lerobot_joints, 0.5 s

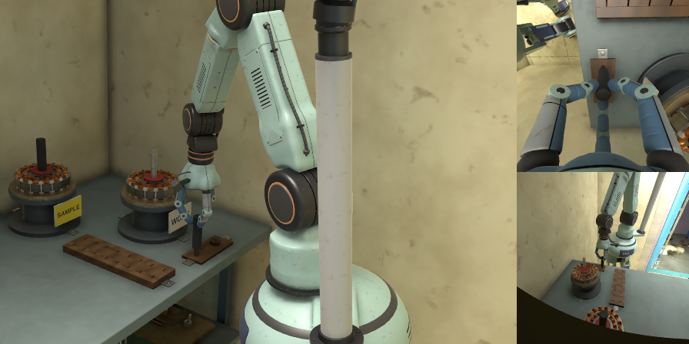R joints 50 18 130 12 28 -3, 221 -278 106, 0 0 -100, 54 -84 0, 17, tips 0 -15 146, 14 8 145, -15 9 145. Torso joints 288. Base. Camera 6 1157 806, 5 -93 -37, -99 -8 7
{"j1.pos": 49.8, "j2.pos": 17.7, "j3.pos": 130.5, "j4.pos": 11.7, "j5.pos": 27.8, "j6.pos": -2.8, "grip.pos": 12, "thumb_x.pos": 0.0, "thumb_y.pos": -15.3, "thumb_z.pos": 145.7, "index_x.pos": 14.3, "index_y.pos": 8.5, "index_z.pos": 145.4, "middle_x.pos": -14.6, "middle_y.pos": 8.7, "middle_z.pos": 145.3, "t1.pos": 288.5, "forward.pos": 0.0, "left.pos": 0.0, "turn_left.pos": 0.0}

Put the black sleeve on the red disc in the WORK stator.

{"j1.pos": 51.4, "j2.pos": 4.4, "j3.pos": 125.1, "j4.pos": 7.6, "j5.pos": 46.5, "j6.pos": 0.7, "grip.pos": 1, "thumb_x.pos": 0.0, "thumb_y.pos": -1.9, "thumb_z.pos": 139.1, "index_x.pos": -2.5, "index_y.pos": -1.1, "index_z.pos": 135.9, "middle_x.pos": 2.2, "middle_y.pos": -0.9, "middle_z.pos": 135.8, "t1.pos": 288.5, "forward.pos": 0.0, "left.pos": 0.0, "turn_left.pos": 0.0}
